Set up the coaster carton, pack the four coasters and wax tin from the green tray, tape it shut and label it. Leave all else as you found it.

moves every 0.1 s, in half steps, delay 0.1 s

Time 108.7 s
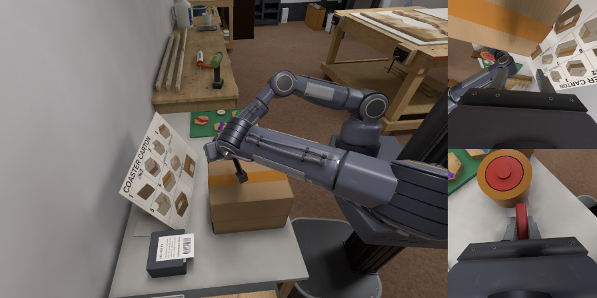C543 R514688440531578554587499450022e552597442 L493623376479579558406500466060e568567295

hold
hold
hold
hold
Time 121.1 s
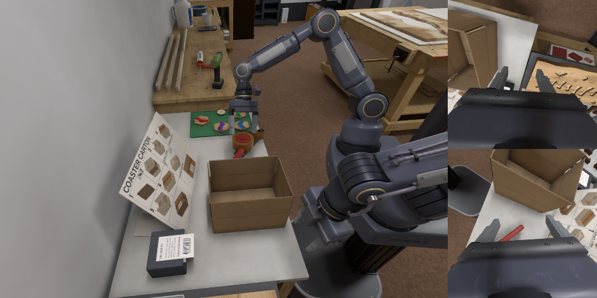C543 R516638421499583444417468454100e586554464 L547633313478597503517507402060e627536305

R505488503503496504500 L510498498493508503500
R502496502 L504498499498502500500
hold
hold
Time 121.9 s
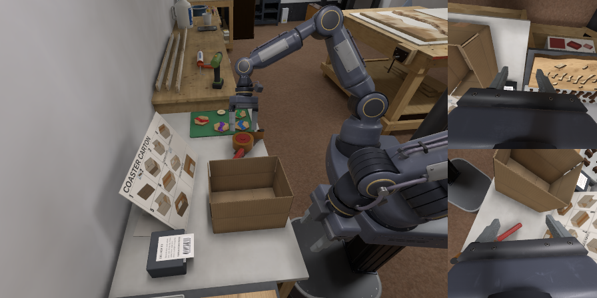C543 R516635421498584446420466450100e587552465 L549633313474597498508500400060e631535307

B524459530
B527454533
B527453534
B523459530
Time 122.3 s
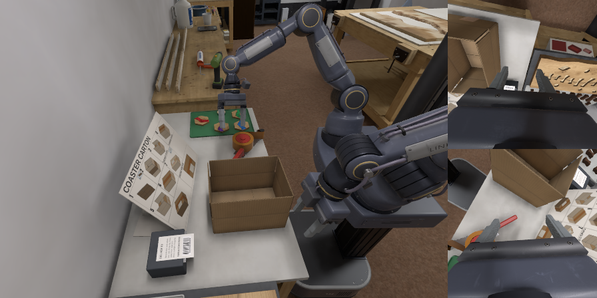C543 R504635428503584446425466443100e571552477 L547632323474597496517500401060e629535324

B519468524
B512480515
hold
R505496495
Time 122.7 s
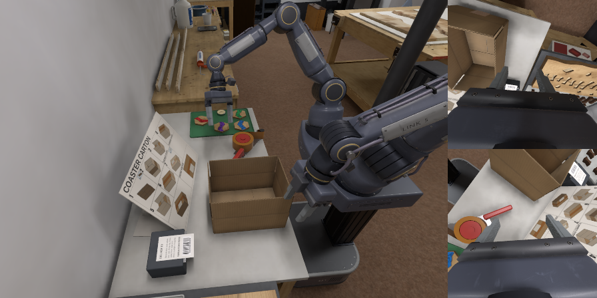C543 R494635434507584446429466438100e558552486 L543632332475597494524500403060e626535338

hold
hold
hold
hold
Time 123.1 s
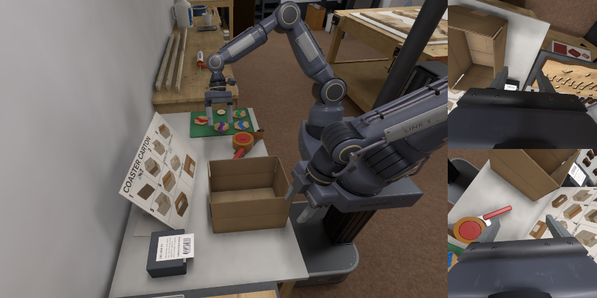C543 R494635433507584446429466438100e557552486 L544632331475597494524500403060e626535338

hold
R513508524504498501500
R522522553511494504500
R537538589520488506500
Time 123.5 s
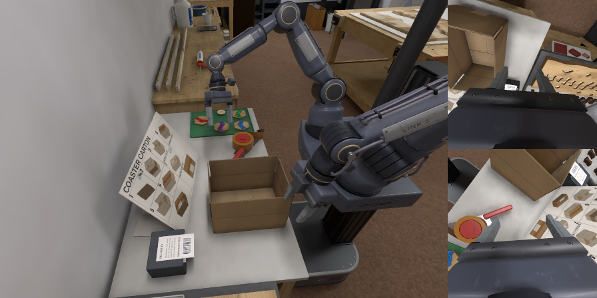C543 R495636435507585447430467437100e558552487 L544632331475597494524500403060e626535338

R549552619528484509500
R554556632530484509500
R554558636530482509495
R554556634530482509500
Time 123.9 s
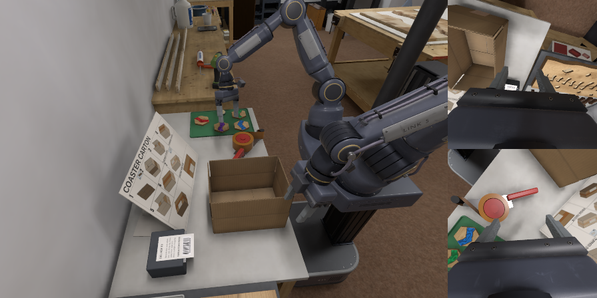C543 R504646459506593464439476425100e565549492 L544632331475597494524500403060e626535338

R554556636532484508500
R551556631530484509505
R548560625528484509500
R542568604524486508500
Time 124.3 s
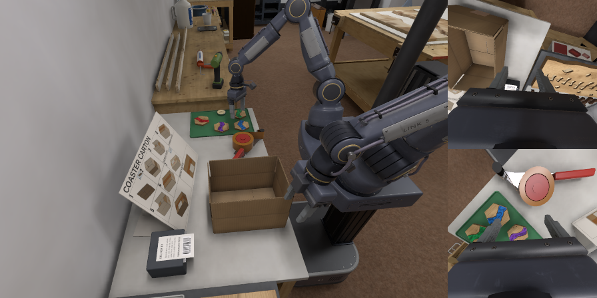C543 R515659488503599486450490414095e570547496 L544632331475597494524500403060e626535338

R531574576519490505500
R515562536511496502500
R506546511
R502522502
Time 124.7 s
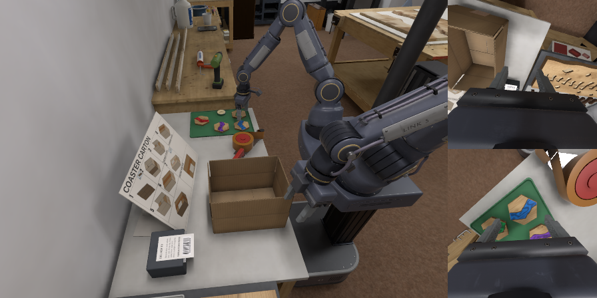C543 R522674505500600500457500410095e566551499 L544632331475597494524500403060e626535338

R502506500
hold
hold
hold
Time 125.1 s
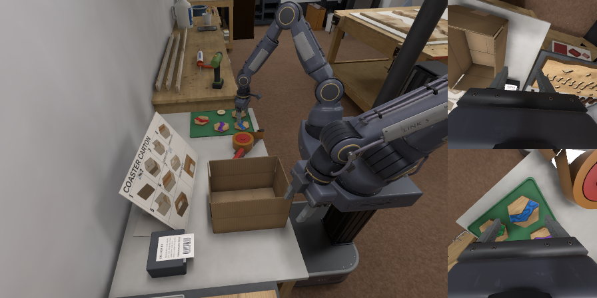C543 R522677505500600500457500410095e564553499 L544632331475597494524500403060e626535338

hold
hold
R502498498
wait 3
R500514500
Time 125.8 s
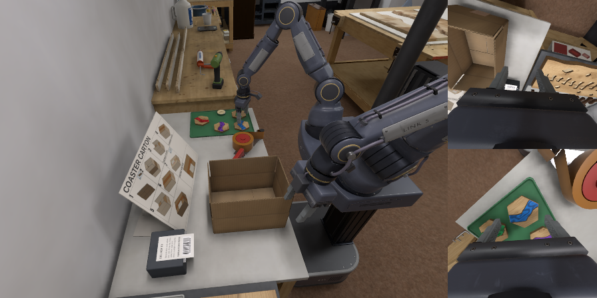C543 R522677504500600500457500410095e564553499 L544632331475597494524500403060e626535338

R498532500
R498548500500498502500
R498554500
R500544500
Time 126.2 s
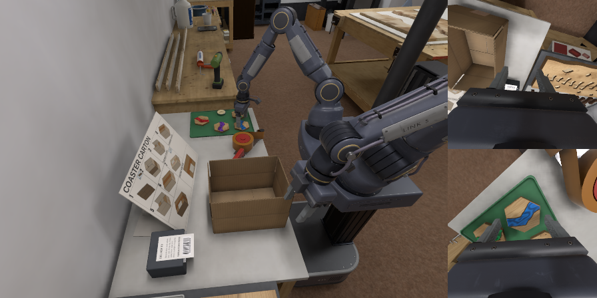C543 R521685504500600500458500409095e560557500 L544632331475597494524500403060e626535338

R502528500
R502512500
R502502500
hold
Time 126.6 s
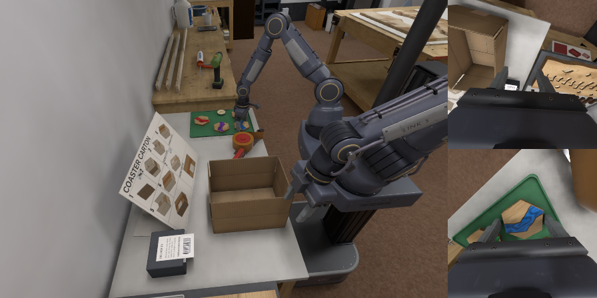C543 R521691505499600500458500409095e555561501 L544632331475597494524500403060e626535338

R502498500500500500475
hold
hold
hold
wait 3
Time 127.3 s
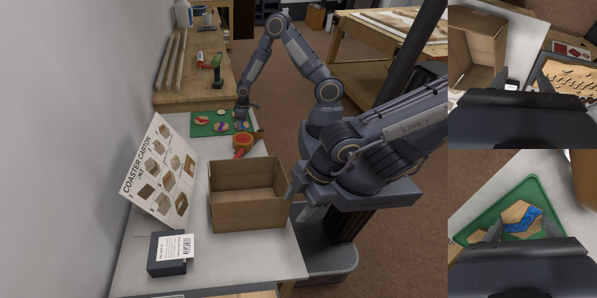C543 R521691505499600500458500409083e555561501 L544632331475597494524500403060e626535338

hold
R502480500
R502456498
R501426486500504500500
R500404467500510500500
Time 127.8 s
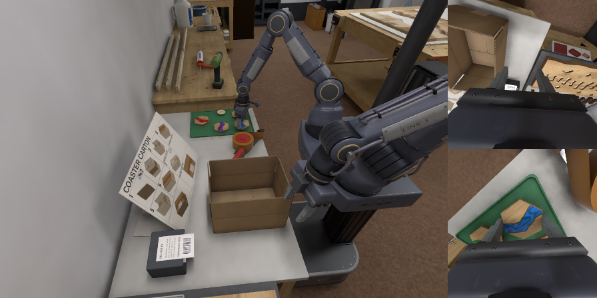C543 R521687504499600500458500409082e558558500 L544632331475597494524500403060e626535338

R499408431500518500500e550446464
R498420394500528498500
R497430376500532498500
R496436369498534500500
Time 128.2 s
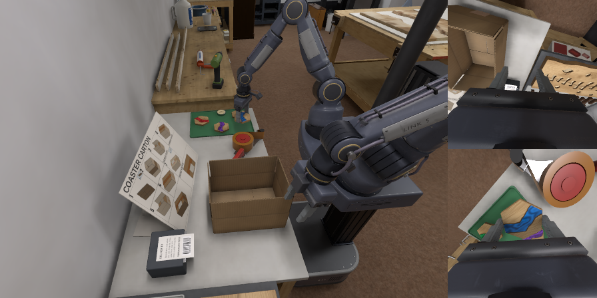C543 R520667490500600501446500416082e568546492 L544632331475597494524500403060e626535338

R499438364498536500500
R499438366500538500500
R497440366500538500500
R497442368498536500500
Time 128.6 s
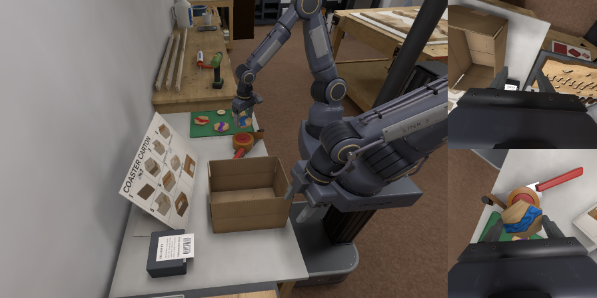C543 R519653461500600501425500434082e573540479 L544632331475597494524500403060e626535338

R497446366498534500500
R496454362498534498500
R496466362498532498500
R496474362498532500500
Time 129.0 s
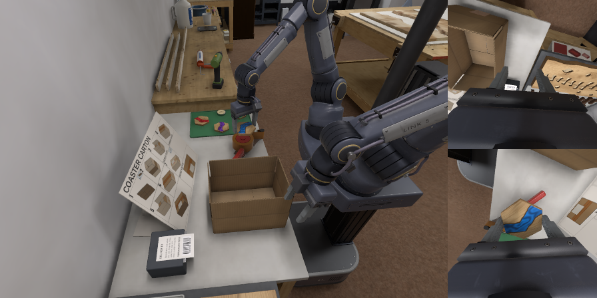C543 R518642431500600500410500456082e572539466 L544632331475597494524500403060e626535338

R495484365500530502500
R495492365500528500500
R495500367498526500500
R496502372498524500500
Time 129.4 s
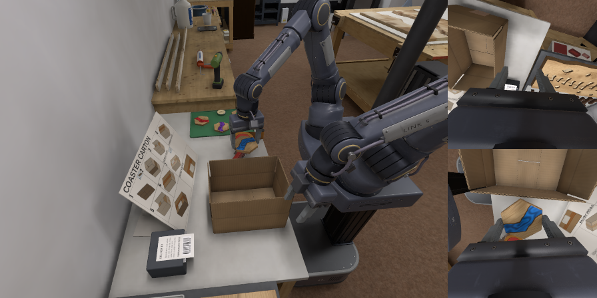C543 R517638401501600501403501477082e568543447 L544632331475597494524500403060e626535338

R498502401498518500500e485536434
R500500433498512502500e488526458
R499498472498506502500e494512481
R501498494
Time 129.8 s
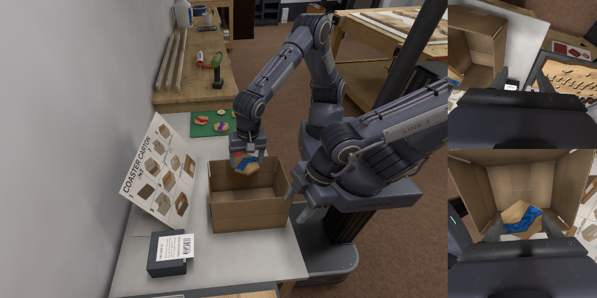C543 R516639378500600500400500492082e565550432 L544633331475597494524500403060e626535338

hold
hold
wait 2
R501498504
R501498506
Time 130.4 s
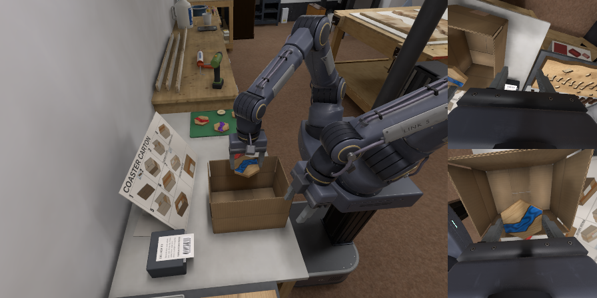C543 R516639377500600500400500492082e565551431 L544633331475597494524500403060e626535338

hold
hold
hold
R505516503
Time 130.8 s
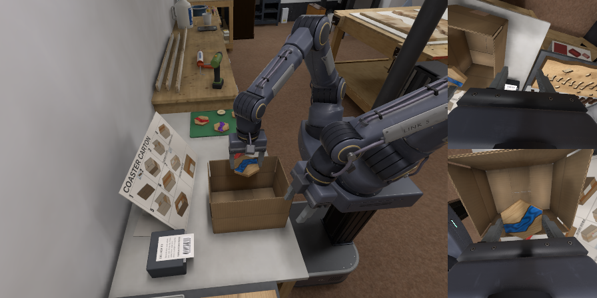C543 R516639378500600500400500492082e565550431 L544633331475597494524500403060e626535338

R507542505
R505576505
R503600504
R503616504
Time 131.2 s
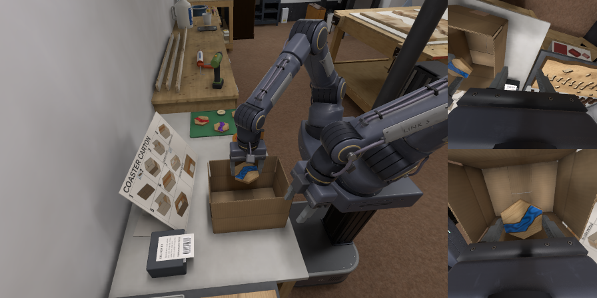C543 R516651378500600500400500492082e563553429 L544632331475597494524500403060e626535338

R503616504
R503612504
R504608501
R502586502
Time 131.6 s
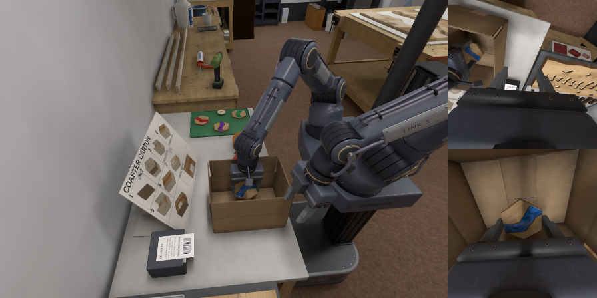C543 R516677378500600500400500492082e556563421 L544632331475597494524500403060e626535338

R502558502
R502534502
R502518502500500500514
R500508502500500500513
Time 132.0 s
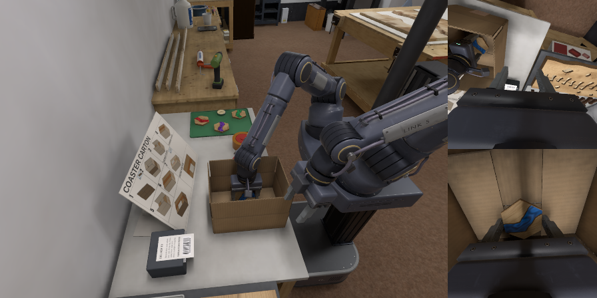C543 R517689378500600500400500492082e553572417 L544633331475597494524500403060e626535338

hold
hold
hold
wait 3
R502478502
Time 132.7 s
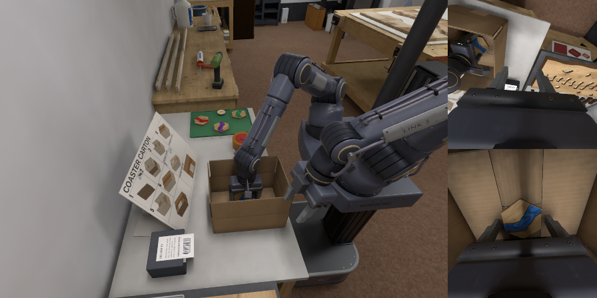C543 R516690378500600500400500492095e552573417 L544633331475597494524500403060e626535338

R502450502
R502416502e516452530
R503390504
R501376504
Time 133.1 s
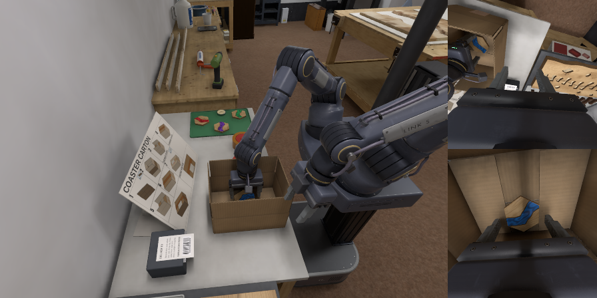C543 R517680378500600500400500492095e554566420 L544633331475597494524500403060e626535338

R500376502
R500376502
R500378512
R493404550
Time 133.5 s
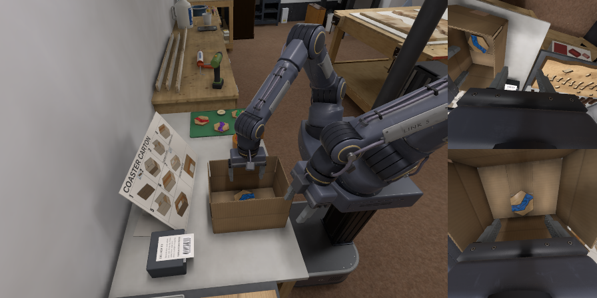C543 R516652378500600500400500492095e562554428 L544633331475597494524500403060e626535338

R483432591500500500505
R475466625
R472492642
R473508648
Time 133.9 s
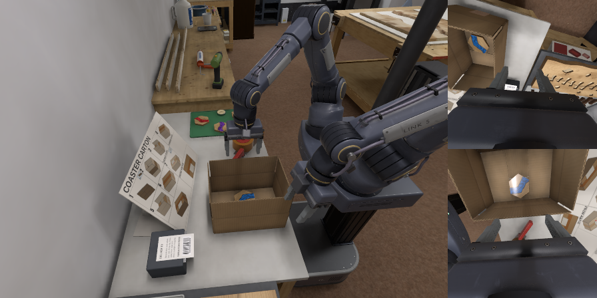C543 R513637395500600500400500492101e566545442 L544633331475597494524500403060e626535338

R474514641
R472522644e492498575
R474530643
R474536641500498500500
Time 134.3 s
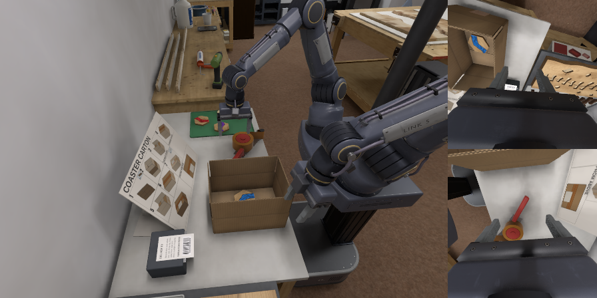C543 R506640427500600500400500492100e566542460 L544633331475597494524500403060e626535338

R475540639
R475546637
R475548637
R475548637
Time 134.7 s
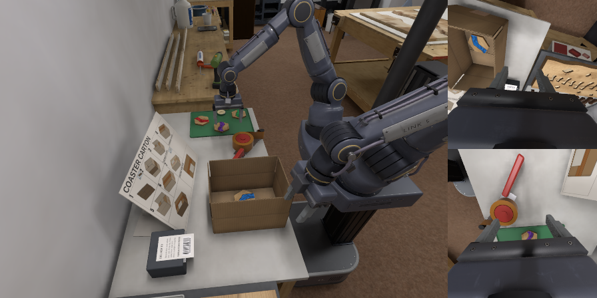C543 R501649457500600499400500491100e563545472 L544632331475597494524500403060e626535338

R476548633
R476550633
R478552622
R484560599
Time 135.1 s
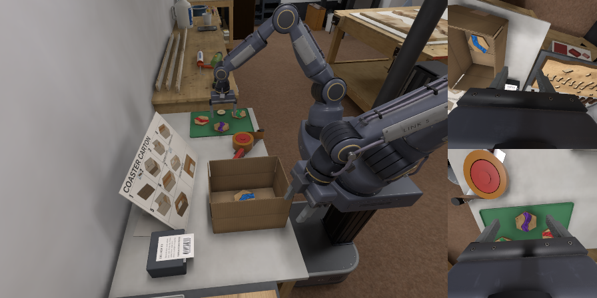C543 R495661487500600499400500491100e555552483 L544632331475597494524500403060e626535338

R489568571
R495562538
R498544511
R500522498
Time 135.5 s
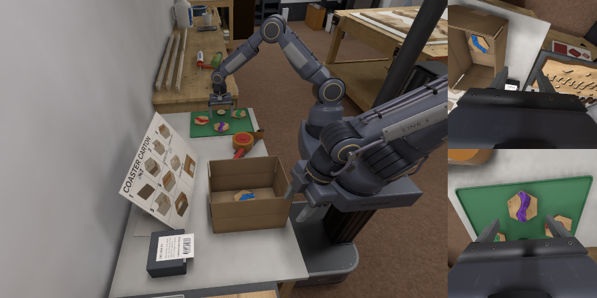C543 R492675504501600499400500491100e548563490 L544632331475597494524500403060e626535338

hold
hold
hold
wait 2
R504498497
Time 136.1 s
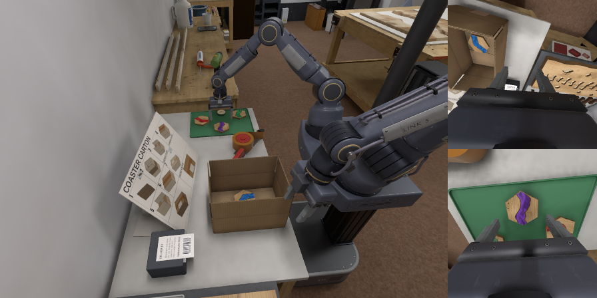C543 R492678504500600500400500491100e547564490 L544632331475597494524500403060e626535338

R503498495
hold
hold
hold
R503512495500498500500
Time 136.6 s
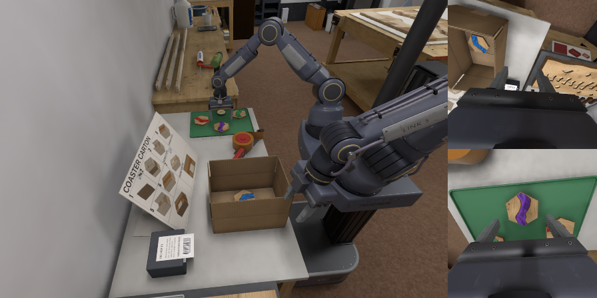C543 R492678503500600500400500491100e547564490 L544632331475597494524500403060e626535338

R504530491
R504546491
R503552493
R504544497
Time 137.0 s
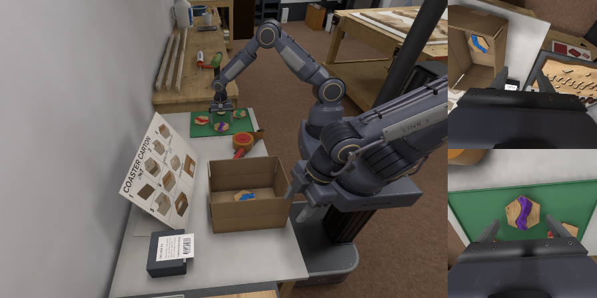C543 R492684502500600500400500490100e544567490 L544632331475597494524500403060e626535338

R502530498
R500512500
R502502500
hold
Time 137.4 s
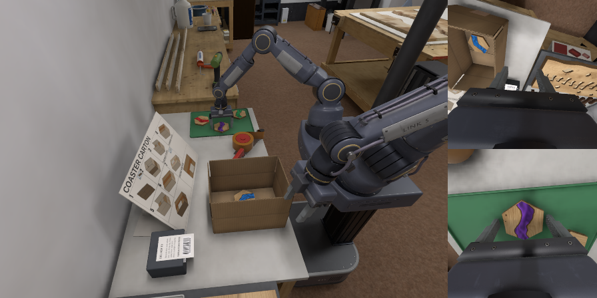C543 R492691501500600500400500490100e541572490 L544632331475597494524500403060e626535338

R502498500500500500470
hold
hold
hold
hold
